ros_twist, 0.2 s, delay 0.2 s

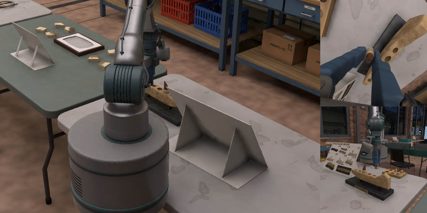R 384 536 150, 0 1 -100, 87 49 1, 21. Base. Camera -578 -1404 1229, 41 77 -49, 89 -46 0

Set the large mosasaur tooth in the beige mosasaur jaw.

twist: {linear: {x: 0.115, y: 0.014, z: -0.019}, angular: {x: 0.00, y: -0.02, z: -0.30}}
gripper: {position: 0.000}
cmd_vel: {linear: {x: 0.000, y: 0.000}, angular: {z: 0.00}}
